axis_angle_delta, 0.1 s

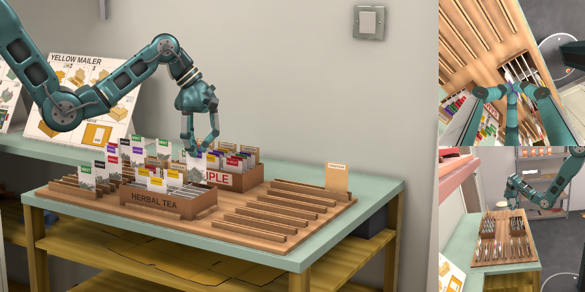R 435 -293 155, -5 -3 -100, -53 85 0, 0, tips 0 -8 151, 9 5 153, -6 4 151. Base. Camera -853 -1279 614, 78 56 -27, 58 -82 -1

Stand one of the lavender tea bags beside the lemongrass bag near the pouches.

position: 0.1 0.0 -0.3; rotation: -0.01 0.75 -0.67 1.5; gripper: 0.0; thumb: 0.0 0.6 -0.3; index: -1.3 -0.7 -0.7; middle: 0.8 -0.5 -0.6
base: 0.0 0.0 0.0
